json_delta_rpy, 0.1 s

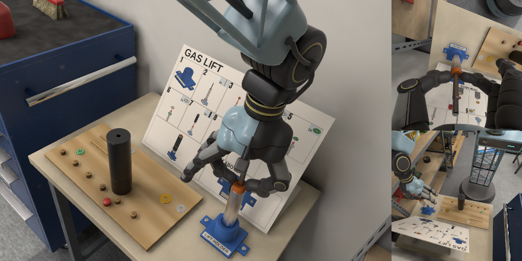R 777 -341 943, 1 1 -100, -35 94 0, 16, tips 0 -22 158, 30 96 176, 0 17 160, -30 94 176. Camera 414 -522 1393, 58 49 -65, 71 -69 11

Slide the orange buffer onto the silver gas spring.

{"arm": {"grip": 0.13, "thumb": {"thumb_x": 0.0, "thumb_y": -1.8, "thumb_z": 0.2}, "middle": {"middle_x": 0.0, "middle_y": 1.2, "middle_z": 0.0}}}
